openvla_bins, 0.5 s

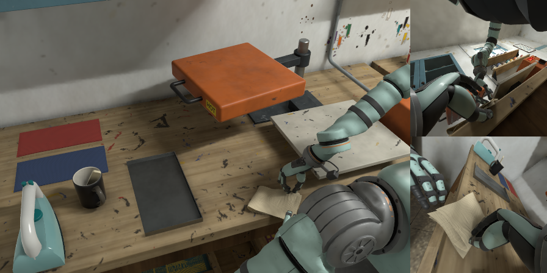R 247 153 1107, 7 80 60, -98 -6 20, 4, tips 13 30 104, 18 47 105, 3 47 105. L 230 240 1032, 39 -29 88, -11 93 36, 43, tips 12 -11 105, 18 -68 105, 3 -67 105. Camera 832, -1 -79 -61

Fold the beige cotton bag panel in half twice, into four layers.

128 136 134 128 128 128 11 128 128 128 128 128 128 128 128 128 137 115 145 128 128 128 139 128 128 128 128 128 128 128 128 128
